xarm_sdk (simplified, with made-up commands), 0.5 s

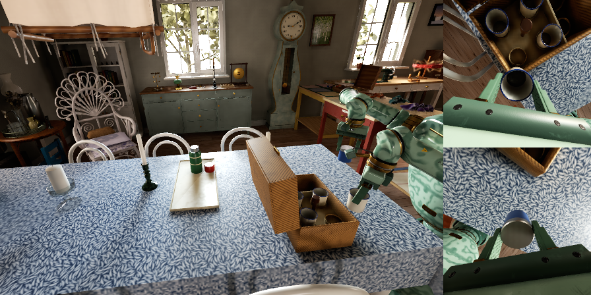R 470 -183 236, 0 -1 -100, 71 -70 1, 56. L 613 98 222, 15 -14 -98, -69 -72 -1, 57. Base. Camera 1103 605 683, -7 -89 -44, -99 10 -3
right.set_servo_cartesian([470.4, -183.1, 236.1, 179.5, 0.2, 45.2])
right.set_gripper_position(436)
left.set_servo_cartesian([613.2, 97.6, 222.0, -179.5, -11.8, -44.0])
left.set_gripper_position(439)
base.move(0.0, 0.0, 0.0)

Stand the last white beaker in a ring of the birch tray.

right.set_servo_cartesian([470.2, -182.6, 236.6, 179.5, 0.2, 45.2])
right.set_gripper_position(375)
left.set_servo_cartesian([647.7, 67.8, 189.3, -179.4, -12.1, -44.0])
left.set_gripper_position(394)
base.move(0.0, 0.1, 0.0)
